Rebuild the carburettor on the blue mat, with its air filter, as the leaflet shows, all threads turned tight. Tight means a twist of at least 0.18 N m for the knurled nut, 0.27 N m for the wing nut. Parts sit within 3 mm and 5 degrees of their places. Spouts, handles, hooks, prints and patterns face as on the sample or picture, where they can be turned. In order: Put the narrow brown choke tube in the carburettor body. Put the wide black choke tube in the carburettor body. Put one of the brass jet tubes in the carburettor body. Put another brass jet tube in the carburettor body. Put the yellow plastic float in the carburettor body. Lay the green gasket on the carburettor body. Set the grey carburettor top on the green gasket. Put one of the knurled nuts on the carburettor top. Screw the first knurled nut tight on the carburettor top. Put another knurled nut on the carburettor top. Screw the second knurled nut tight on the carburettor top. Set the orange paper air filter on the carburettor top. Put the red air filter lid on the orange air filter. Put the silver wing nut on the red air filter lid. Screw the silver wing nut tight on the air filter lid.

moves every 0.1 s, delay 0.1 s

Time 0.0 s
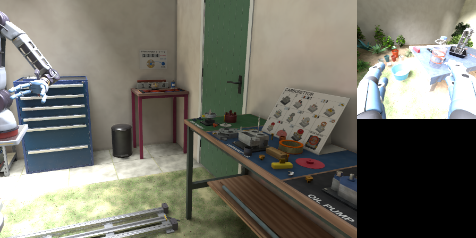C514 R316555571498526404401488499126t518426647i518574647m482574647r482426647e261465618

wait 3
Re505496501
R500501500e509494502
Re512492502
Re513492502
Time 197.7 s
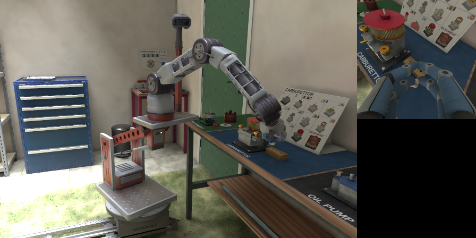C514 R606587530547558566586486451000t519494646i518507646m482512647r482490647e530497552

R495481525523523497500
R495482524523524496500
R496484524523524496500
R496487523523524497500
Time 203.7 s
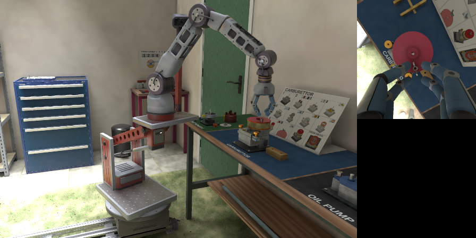C514 R603571564503600506600498497020t519482647i518518646m482518647r482482647e530460599

hold
hold
hold
R498506501500495500500t500502500i500498500m500498500r500502500
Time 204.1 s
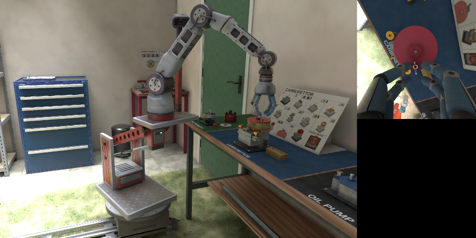C514 R603571564500600500600500503020t519482647i518518646m482518647r482482647e531460601

R498511501500490500500t500502499i500498499m500497499r500503499
R498515501500491500500t500506498i500492497m500492497r500509497
R499515500t500501500i500498500m500498500r500502500
R500510500t500503499i500496499m500496499r500504499
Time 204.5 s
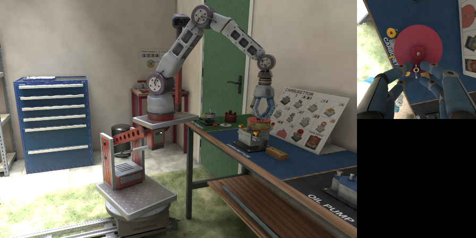C514 R602577565500600500599500513011t519486646i518513645m482513645r482488645e532462600

Rt500499501i500503502m500502502r500497502
Ri500502501m500502501r500498501
Rt500499501i500501501m500501501r500500501
Rt500504500i500496500m500496500r500504500
Rt500505500r500505500
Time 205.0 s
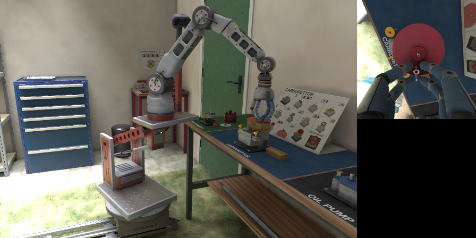C514 R602578565500600500599500513011t519487647i518514646m482513647r482487647e533462600

Rt500505500i500496500m500495500r500505500
Rt500505500i500496500m500495500r500505500
Rt500505500i500496500m500495500r500505500
Rt500504500i500495500m500499500r500501500
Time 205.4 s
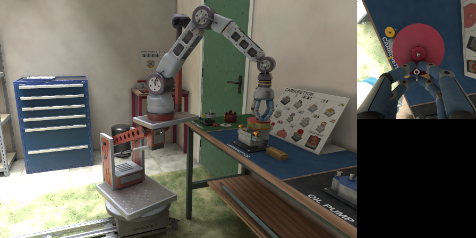C514 R602578565500600500599500513001t519492647i518510647m482509647r482492647e533462600

Rt500503498i500494498m500494497r500507497
Rt500507496i500488494m500487494r500513493
Rt500511494i500483491m500483491r500518491
R500499500i500485492
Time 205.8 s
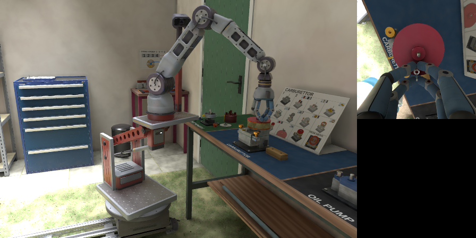C514 R602578565500600500599500513000t519493646i518508646m482508646r482493646e533462600

R500493500m500484492r500516492
R500486500
R500483500
R500485500
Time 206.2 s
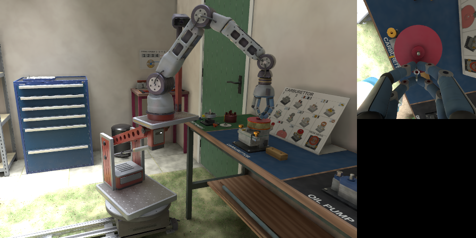C514 R602573565500600500599500513000t519493646i518508646m482507646r482493646e531460601

R500491500
hold
hold
R500498511500511500500
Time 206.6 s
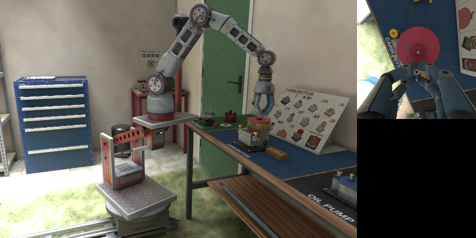C514 R602571565500600500599500513000t519493646i518508646m482507646r482493646e530460601

R500497522500521500500
R501499526500524500500
R501504522500521500500
R500504513500513500500
